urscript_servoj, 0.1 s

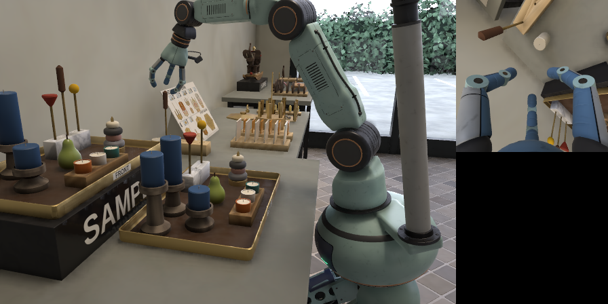R joints 40 13 70 11 62 -127, 500 -354 278, 37 -24 -90, 9 97 -22, 58, tips 0 -37 146, 32 18 146, -32 19 146. Torso joints 110. Base. Camera 391 941 428, -8 -95 -29, -100 8 1
servoj([0.6901, 0.2323, 1.2171, 0.1895, 1.0765, -2.2208])
rq_move(150)
set_thumb([0.000, -0.037, 0.146])
set_index([0.032, 0.018, 0.146])
set_middle([-0.032, 0.019, 0.146])
set_torso([0.110])
set_base([0.000, 0.000, 0.0000])

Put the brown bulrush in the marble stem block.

servoj([0.7701, 0.3194, 1.1068, 0.2513, 1.0619, -2.3082])
